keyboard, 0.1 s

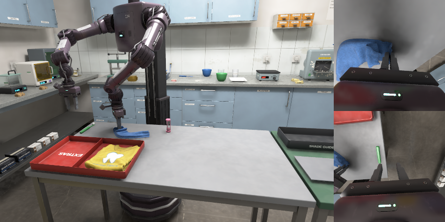R -565 357 1169, 0 100 0, -98 0 18, 40. L -303 495 1177, 0 100 -1, -41 1 91, 4. Base. Camera 509, -1 32 95, 100 2 0

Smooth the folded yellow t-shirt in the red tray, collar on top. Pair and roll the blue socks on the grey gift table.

L> s1
